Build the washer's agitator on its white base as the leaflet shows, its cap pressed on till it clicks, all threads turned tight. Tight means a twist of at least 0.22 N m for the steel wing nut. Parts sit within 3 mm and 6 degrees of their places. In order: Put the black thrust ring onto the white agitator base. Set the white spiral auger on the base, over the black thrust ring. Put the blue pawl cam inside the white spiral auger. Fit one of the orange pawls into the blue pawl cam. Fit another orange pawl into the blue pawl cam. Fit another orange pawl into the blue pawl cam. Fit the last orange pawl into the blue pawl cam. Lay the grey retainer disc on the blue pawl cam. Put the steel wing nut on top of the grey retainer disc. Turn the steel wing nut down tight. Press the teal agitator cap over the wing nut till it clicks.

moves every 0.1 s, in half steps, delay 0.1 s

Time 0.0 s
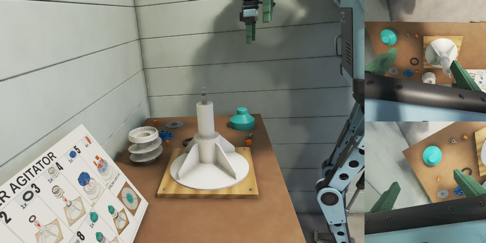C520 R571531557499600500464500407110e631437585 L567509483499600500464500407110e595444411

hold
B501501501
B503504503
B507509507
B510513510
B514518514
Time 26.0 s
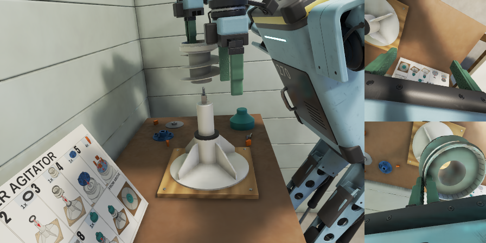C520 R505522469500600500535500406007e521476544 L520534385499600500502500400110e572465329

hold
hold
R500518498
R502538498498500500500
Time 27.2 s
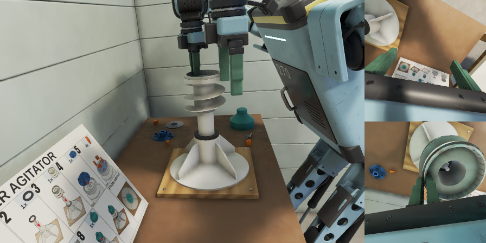C520 R506546469500600500536500407007e516485545 L520534385499600500502500400110e572465329

R502574500
R502566500
R502548500
R500530500
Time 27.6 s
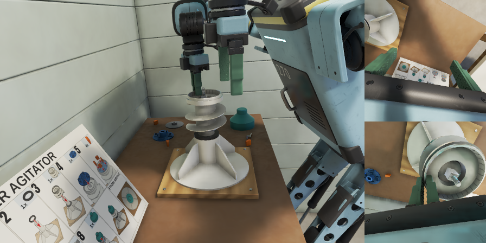C520 R506561469500600500535500406007e513493545 L520534385499600500502500400110e572465329

R500514500
hold
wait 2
R500498500
hold
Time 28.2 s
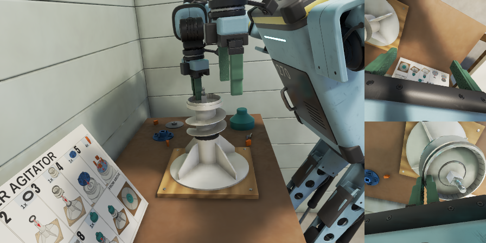C520 R506564469500600500536500407007e512495544 L520534385499600500502500400110e572465329

hold
hold
R500500500500500500517
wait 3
R500494500
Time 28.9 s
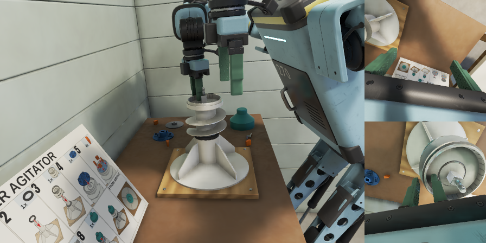C520 R506564469500600500536500407024e512495544 L520534385499600500502500400110e572465329

R500476500
R498460504500502500500
R491458516500510500500
R478472535500516500500
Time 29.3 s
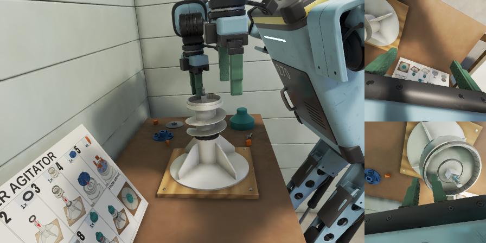C520 R506559469500600500535500406024e513493545 L520534385499600500502500400110e572465329

R463500560500524500500
R452526579500528500500e525516565
R450542585500530500500
R450550585500532500528
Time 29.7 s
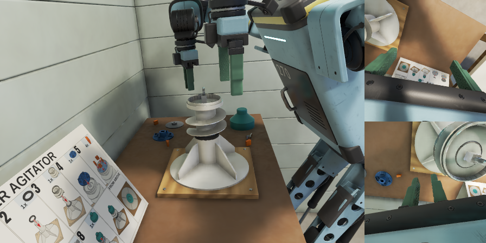C520 R499558481500600499519499402024e518494556 L520534385499600500502500400110e572465329

R452556583500532500500
R452558581502532500500
R454558578502530500500e520528537
R454562576500530502500
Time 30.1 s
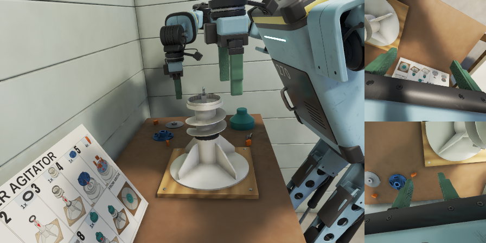C520 R489570500501600499495499400052e523502567 L520534385499600500502500400110e572465329

R454562574500532502500
R456566576502532500500
R456566574502532500500
R456570572500532502500
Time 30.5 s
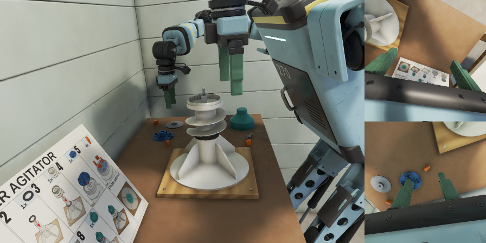C520 R479584517500600500472500404052e527509573 L520534385499600500502500400110e572465329

R458572570500530502500e504528508
R459574568500530500500
R461576564500530500500
R467576554500530502500
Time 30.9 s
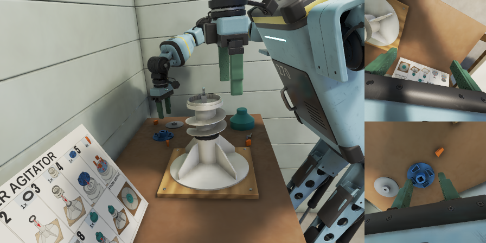C520 R470599532500600499451500413052e528516575 L520534385499600500502500400110e572465329

R478564535500524502500
R489544517500514500500
R496522504
hold
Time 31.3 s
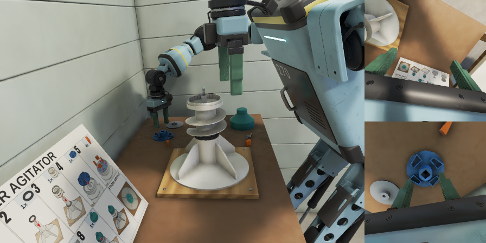C520 R466613541500600499436500423052e526524573 L520534385499600500502500400110e572465329

R500498500502500502500
hold
R500500500
R500506500
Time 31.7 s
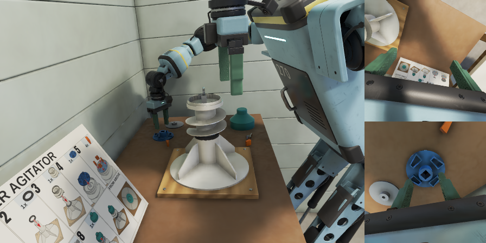C520 R466614541500600500436500423052e526524573 L520534385499600500502500400110e572465329

R498518500
R498528500
R500532500
R500528500
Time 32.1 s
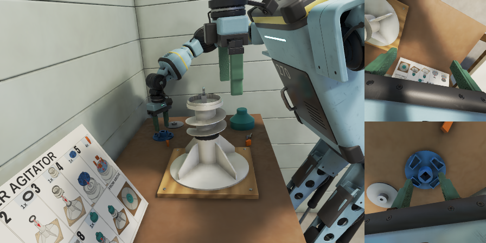C520 R465617541500600500436500423052e525526572 L520534385499600500502500400110e572465329

R500524500
R500518500
R500510500
hold
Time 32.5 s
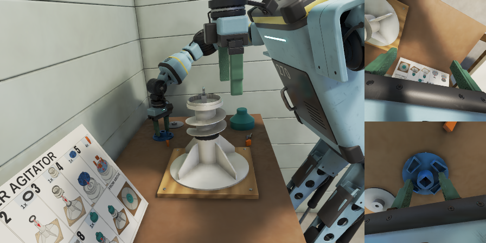C520 R465622541500600500436500423052e525529571 L520534385499600500502500400110e572465329

hold
R500500500500500500460
R500500500500500500460
R500500500500500500460
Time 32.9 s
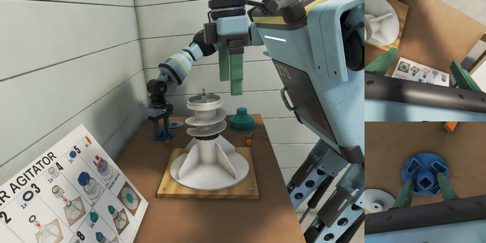C520 R465623541500600500436500423041e525529571 L520534385499600500502500400110e572465329

R500500500500500500466
hold
hold
R500480498
R502454496e505470510
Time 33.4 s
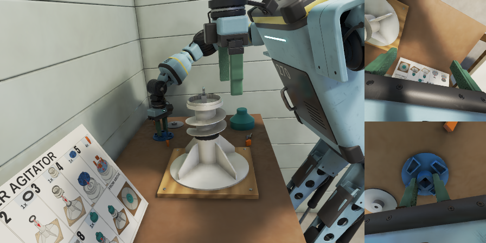C520 R465623541500600500436500423031e525529571 L520534385499600500502500400110e572465329

R509428484e509456516
R517412471e513452517
R524406459e511456513
R526408453e510456509
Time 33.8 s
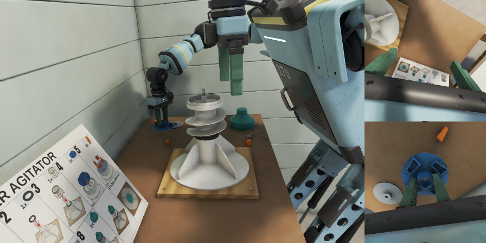C520 R468606537499600500436500423031e526521574 L520534385499600500502500400110e572465329

R531414446e506458504
R531414442e502460498
R535420440e498464492
R535420438e495462488
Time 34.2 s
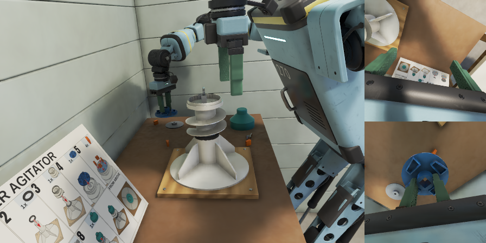C520 R474588525499600500436500423031e528512575 L520534385499600500502500400110e572465329

R537422434500498498500e493462486
R537426432e491464480
R539426432e489460475
R538430430e489458473
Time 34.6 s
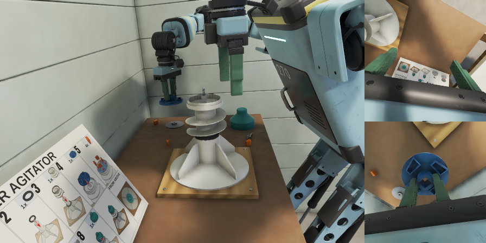C520 R482571510500600500437500423031e527504572 L520534385499600499502499400110e572465329

R540434428
R540434426
R542438426
R544440424
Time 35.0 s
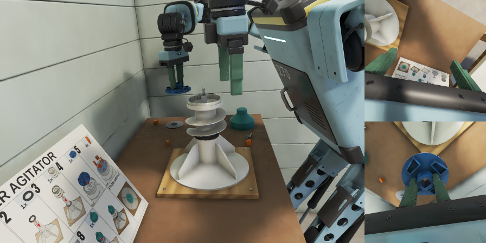C520 R490557494500600500436500423031e523495565 L520534385499600499502500400110e572466329

R544444422e485456445
R546450418e487454441
R548454413498498500500e487458433
R548464415e486466427
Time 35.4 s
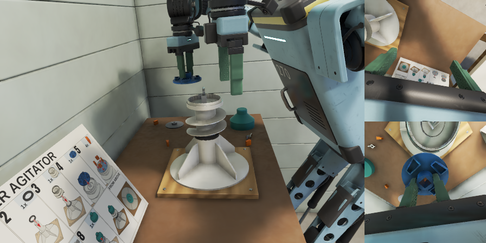C520 R500545477500600500437500423031e520486553 L520534385499600499502499400110e572465329

R548478415e486474427
R544494422e488480427
R531512444
R517526471
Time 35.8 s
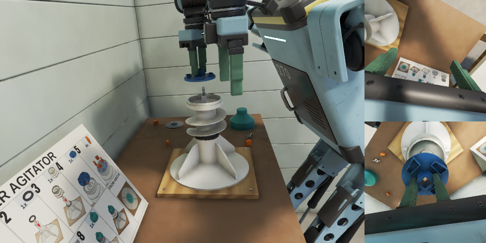C520 R509541459500600500437500422031e517479537 L520534385499600499502499400110e572465329

R505522490
hold
hold
hold
R500502502
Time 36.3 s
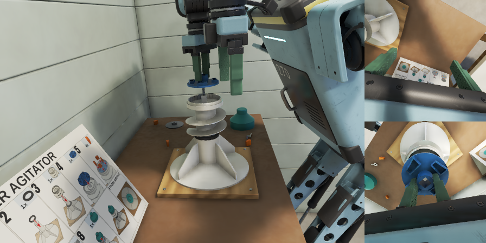C520 R510545457500600499437499422031e515480533 L520534385499600500502500400110e572465329

R500506502
R500510502
R500512500
R500512500
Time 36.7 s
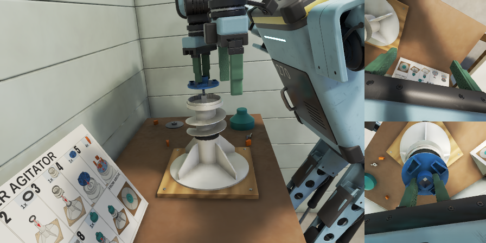C520 R510546457500600499437499422031e515481533 L520534385499600500502500400110e572465329

R500510500
R500510500
R500510500
R500512500
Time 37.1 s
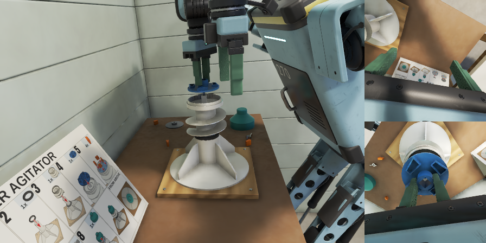C520 R510549457500600499437499422031e514482533 L520534385499600500502500400110e572465329

R500512500
R500510500
R500510500
R500512500
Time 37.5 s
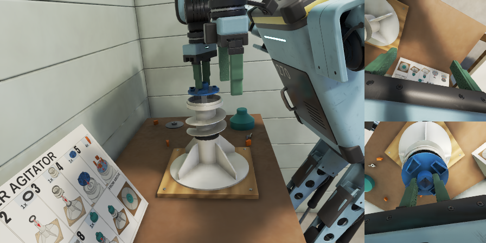C520 R510551457500600499437499422031e514483533 L520534385499600500502500400110e572465329

R500512500
R500510500
R500510500
R500510500
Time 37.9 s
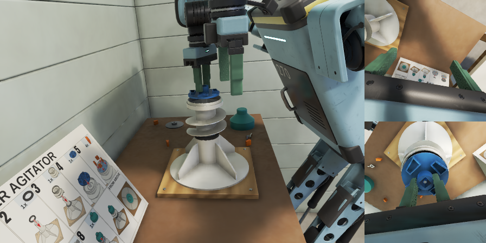C520 R510554457500600499437499422031e513484533 L520534385499600500502500400110e572465329

R500510500
R500510500
R500512500
R500512500
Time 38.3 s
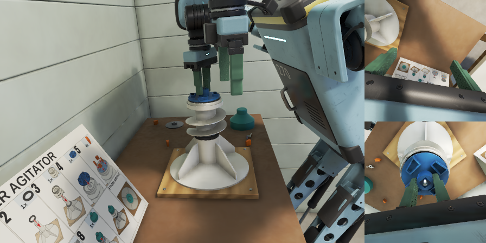C520 R510556457500600499437499422031e512486532 L520534385499600500502500400110e572465329

R500512500
R500510500
R502510500
R500510500e500500498
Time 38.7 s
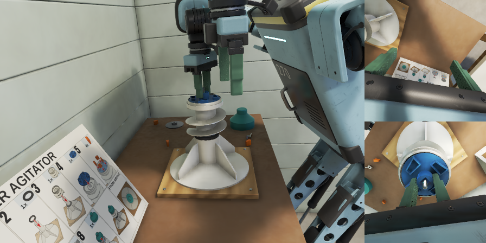C520 R510559457500600499437499422031e512487532 L520534385499600500502500400110e572465329

R500512500e500498498
R500508500
hold
hold
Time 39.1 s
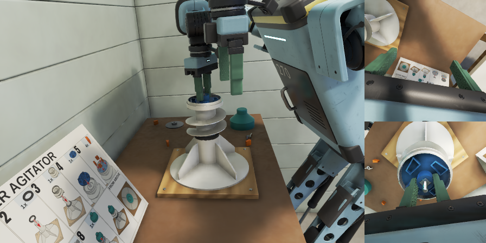C520 R510560457500600499437499422031e512487532 L520534385499600500502500400110e572465329

hold
R500502500500500500515
hold
hold
hold
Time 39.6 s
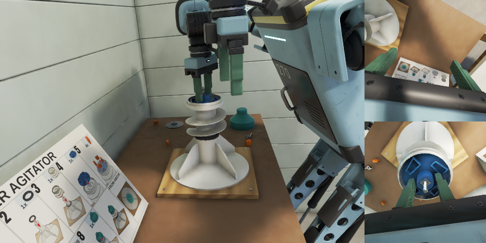C520 R510561457499600499437499422046e511487532 L520534385499600500502500400110e572465329

R500496500
R500480500
R496464502
R486458509500496500500
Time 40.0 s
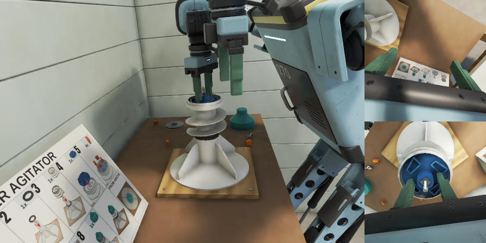C520 R510559457499600499437499422046e512486532 L520534385499600500502500400110e572465329

R473462519500490500500
R450486537500484500500
R433512554500482500500
R429536564500482500500e501536550
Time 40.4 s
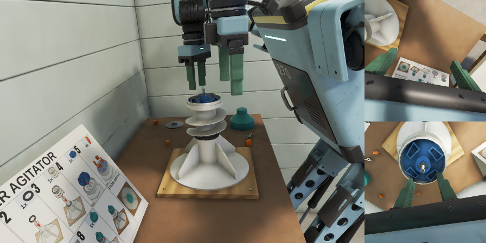C520 R504552461499600499443499418046e513486537 L520534385499600500502500400110e572465329

R433550565500480500496e502536548
R441558567500480500500
R447562567500482500500
R451566567500482500500
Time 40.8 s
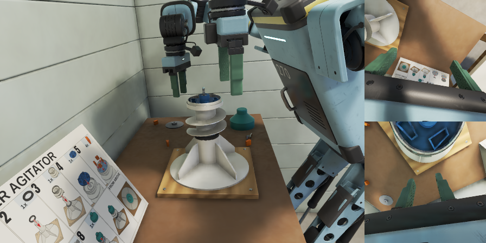C520 R490562476500600499455499411042e514494548 L520534385499600500502500400110e572465329

R455570566500480502500
R459572566500480502500
R465576566500480500500e510536532
R467578566500480500500
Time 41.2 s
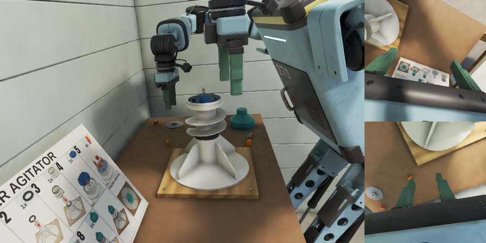C520 R481577491500600499469499405042e516505557 L520534385499600500502500400110e572465329

R471578564500482502500
R475580561500482502500
R477584561500480502500
R483586557502480500500
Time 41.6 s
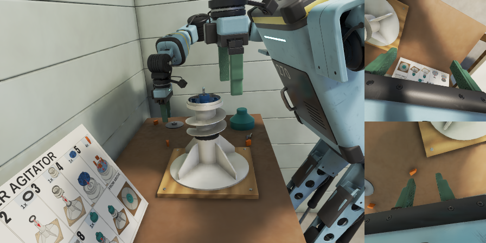C520 R475594505500600499483499401042e518513563 L520534385499600500502500400110e572465329

R487586553502482500500
R492570536500486502500e504530506
R495552520500490502500e500520498
R498526508
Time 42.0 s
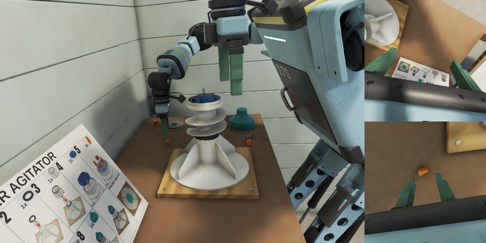C520 R472612516500600500496500400042e519522565 L520534385499600500502500400110e572465329

R500508502500498500500
hold
hold
R498510498
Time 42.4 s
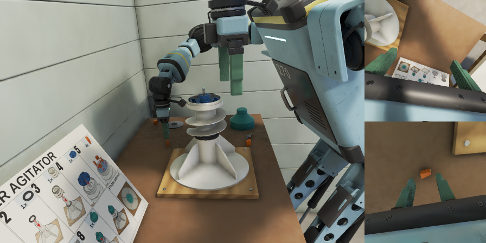C520 R472615517500600500499500400042e519524565 L520534385499600500502500400110e572465329

R498522498
R500530498
R500530498
R500524498
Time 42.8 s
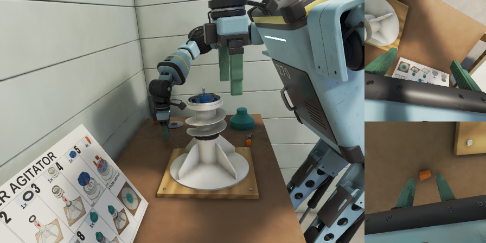C520 R472619517500600500499500400042e519526564 L520534385499600500502500400110e572465329

R500518500
hold
R500504500
R500500500500500500460
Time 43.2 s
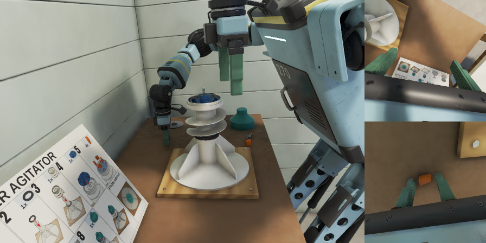C520 R472623516500600500499500400042e518528563 L520534385499600500502500400110e572465329

R500500500500500500460
R500500500500500500466
hold
hold
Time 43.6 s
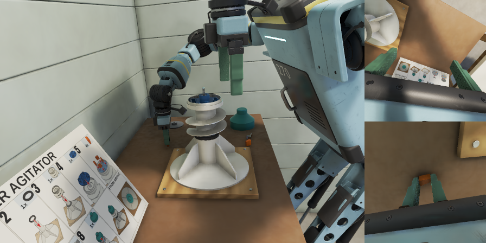C520 R472623516500600500499500400023e518528562 L520534385499600500502500400110e572465329

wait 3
R500480500
R500458498
R499430490500502500500
R501414482500504500500e502452508
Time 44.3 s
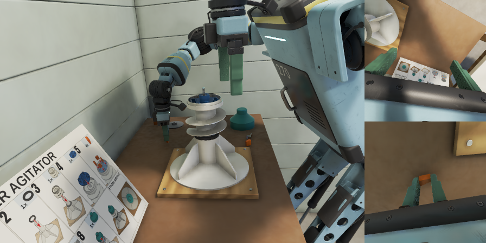C520 R472617516500600500499500400023e519526564 L520534385499600500502500400110e572465329

R502404470500504500500e498448500
R506408460500504498500e496452492
R508410452500504498500
R509412445500504500500
